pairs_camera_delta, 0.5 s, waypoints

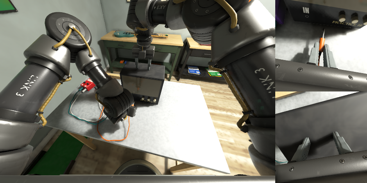R 31 -146 552, 0 69 73, 97 16 -15, 59. L -41 101 577, 24 8 97, 93 26 -25, 12. Base. Camera 550, 0 -69 -72

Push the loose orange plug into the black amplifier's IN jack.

R: position x=+0 y=+7 z=+8 rotation rx=-0.4 ry=-0.1 rz=+0.1 grip=+1 | L: position x=-36 y=-10 z=+28 rotation rx=+0.0 ry=-6.1 rz=-5.3 grip=-12 | base forward=+0 left=+0 turn_left=+0.0
